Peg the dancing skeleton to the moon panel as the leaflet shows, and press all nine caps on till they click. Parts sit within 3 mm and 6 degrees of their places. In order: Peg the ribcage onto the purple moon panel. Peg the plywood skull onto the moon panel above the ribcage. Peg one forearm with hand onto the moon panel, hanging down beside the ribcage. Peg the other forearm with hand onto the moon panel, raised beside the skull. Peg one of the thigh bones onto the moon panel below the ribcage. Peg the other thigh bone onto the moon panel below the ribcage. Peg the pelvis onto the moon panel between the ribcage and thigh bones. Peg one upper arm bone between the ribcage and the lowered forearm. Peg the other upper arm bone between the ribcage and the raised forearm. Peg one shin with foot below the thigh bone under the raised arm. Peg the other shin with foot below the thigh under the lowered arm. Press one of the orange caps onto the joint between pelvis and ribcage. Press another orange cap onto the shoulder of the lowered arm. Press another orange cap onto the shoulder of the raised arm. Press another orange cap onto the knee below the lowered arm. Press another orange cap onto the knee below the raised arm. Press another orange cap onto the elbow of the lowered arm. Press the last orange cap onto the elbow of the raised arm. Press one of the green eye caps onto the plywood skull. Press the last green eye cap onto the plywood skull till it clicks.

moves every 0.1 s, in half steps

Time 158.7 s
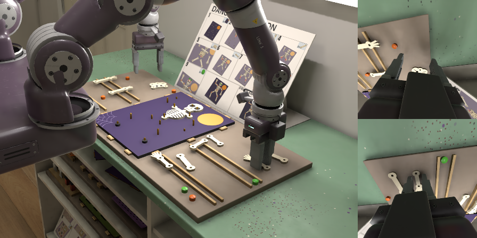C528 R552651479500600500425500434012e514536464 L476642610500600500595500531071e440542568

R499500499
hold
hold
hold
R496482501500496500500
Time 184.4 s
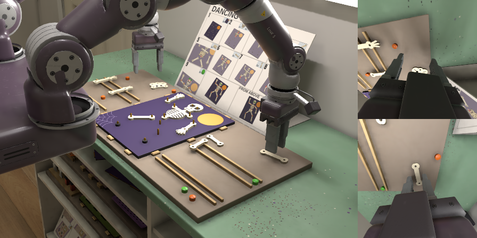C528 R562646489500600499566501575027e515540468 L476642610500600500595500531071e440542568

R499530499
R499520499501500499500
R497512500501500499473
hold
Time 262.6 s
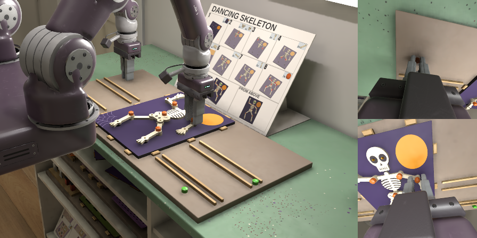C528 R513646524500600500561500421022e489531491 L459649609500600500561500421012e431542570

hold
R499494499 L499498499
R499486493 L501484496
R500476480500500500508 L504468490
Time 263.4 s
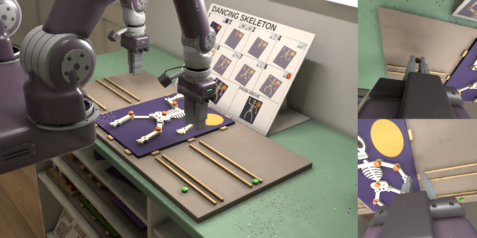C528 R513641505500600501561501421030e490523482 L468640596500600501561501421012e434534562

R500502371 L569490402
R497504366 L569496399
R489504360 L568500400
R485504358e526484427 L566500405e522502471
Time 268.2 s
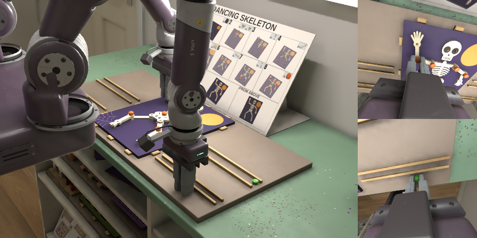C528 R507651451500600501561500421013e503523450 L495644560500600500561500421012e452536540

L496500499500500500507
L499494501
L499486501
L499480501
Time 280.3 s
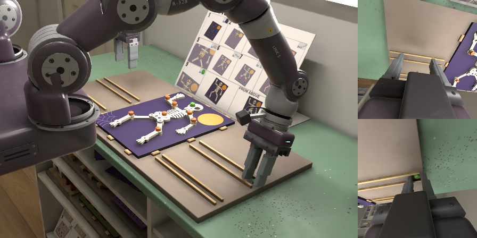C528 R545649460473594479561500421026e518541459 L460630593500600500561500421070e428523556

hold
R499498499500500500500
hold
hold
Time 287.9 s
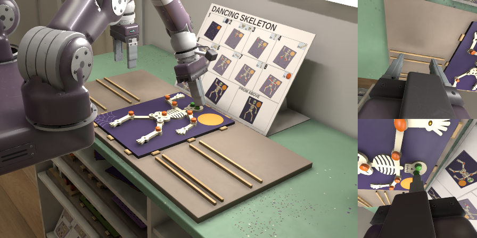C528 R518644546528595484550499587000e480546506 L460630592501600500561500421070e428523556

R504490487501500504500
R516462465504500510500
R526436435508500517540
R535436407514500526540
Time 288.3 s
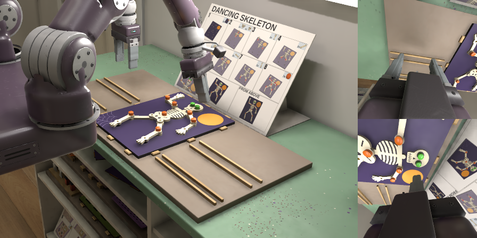C528 R521638540521597487550501587000e483536500 L460630593500600500561500421070e428523556

R544452390515500530540
R549474385515500527540
R552490385514500520530
R551496386508500511500
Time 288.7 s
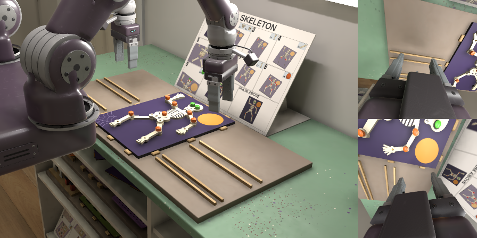C528 R531631517503600499550500587070e494525482 L460630593500600500561500421070e428523556

R548498386503500506500
R544498396
R539498409
R529498430
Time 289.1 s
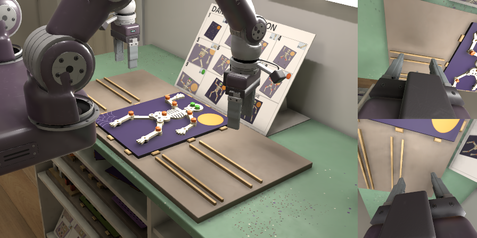C528 R541631496500600501550499587070e501522470 L460630593500600500561500421070e428523556

R520498449
R512498469
R504498484
hold
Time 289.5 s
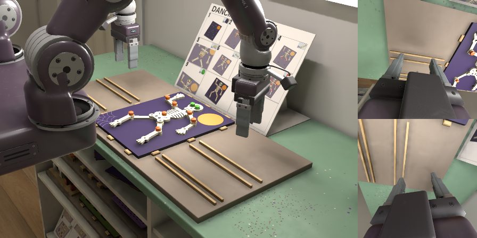C528 R544631488500600500550500587070e502522466 L460630593500600500561500421070e428523556

hold
R499500499
hold
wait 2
R497498500
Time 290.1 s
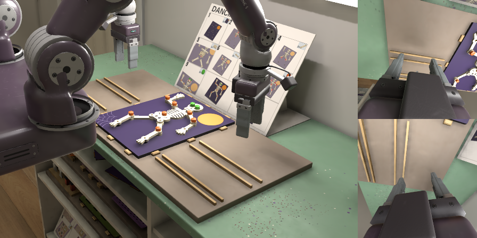C528 R545631488500600500550500587070e502522466 L460630593500600500561500421070e428523556

hold
R499498501
hold
hold
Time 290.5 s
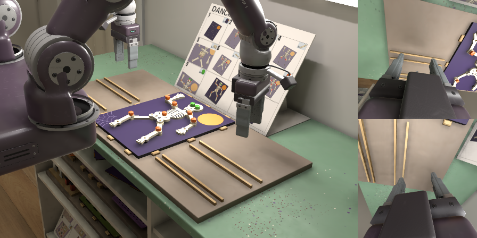C528 R544631488500600500550500587070e502522466 L460630593500600500561500421070e428523556

hold
hold
hold
hold
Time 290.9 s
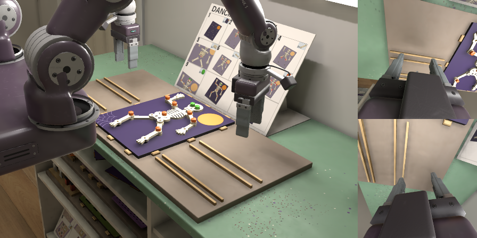C528 R544631488500600500550500587070e502522466 L460630593500600500561500421070e428523556

hold
hold
hold
hold
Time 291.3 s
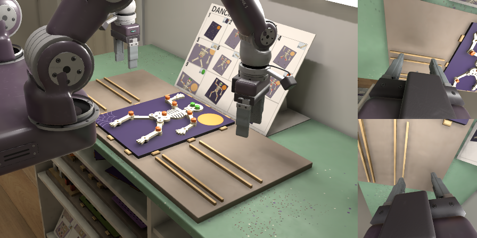C528 R544631488500600500550500587070e502522466 L460630593500600500561500421070e428523556

done
